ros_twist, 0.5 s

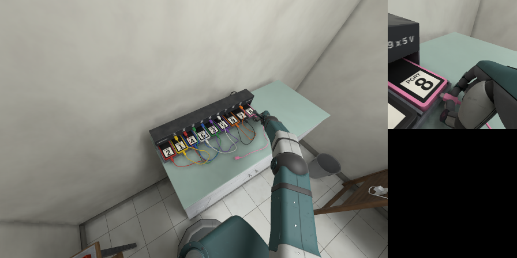R 661 569 14, -3 51 -86, 99 15 5, 1, tips 19 35 106, 18 58 107, 6 46 63. Base. Head 60 55. Camera -24 236 784, 29 50 -82, 87 -50 0

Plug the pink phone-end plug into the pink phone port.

twist: {linear: {x: 0.001, y: 0.015, z: -0.002}, angular: {x: 0.00, y: 0.00, z: 0.02}}
gripper: {position: 0.000}
thumb: {thumb_x: 0.001, thumb_y: 0.003, thumb_z: -0.002}
index: {index_x: 0.001, index_y: -0.002, index_z: -0.002}
middle: {middle_x: 0.000, middle_y: 0.000, middle_z: 0.000}
cmd_vel: {linear: {x: 0.000, y: 0.000}, angular: {z: 0.000}}
head: {pan: 0.00, tilt: 0.00}
